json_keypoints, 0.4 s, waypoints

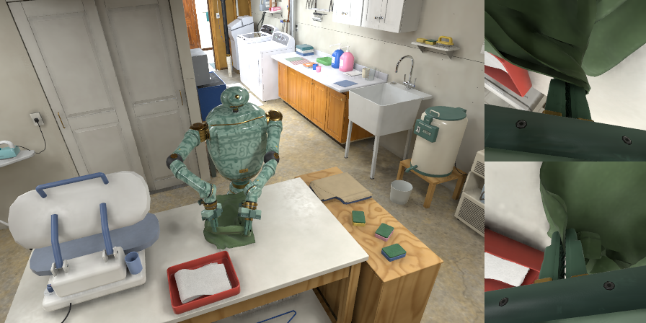R 631 -264 80, 27 2 -96, -69 70 -18, 4. L 678 -112 54, 57 -34 -75, 2 91 -41, 3. Base. Camera 1822 -317 1162, -85 16 -51, 23 97 -8
{"right": {"points": [599.6, -265.6, 195.9, 639.7, -272.2, 82.4, 623.3, -255.4, 78.1]}, "left": {"points": [609.3, -70.8, 143.1, 678.0, -101.7, 49.1, 677.7, -122.3, 58.3]}, "base": [0.0, 0.0, 0.000]}

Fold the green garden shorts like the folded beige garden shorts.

{"right": {"points": [598.5, -264.2, 185.6, 638.8, -272.3, 72.4, 624.9, -257.7, 68.3]}, "left": {"points": [609.5, -71.8, 128.5, 678.0, -102.0, 34.1, 677.9, -121.2, 42.5]}, "base": [0.3, 0.1, 0.000]}
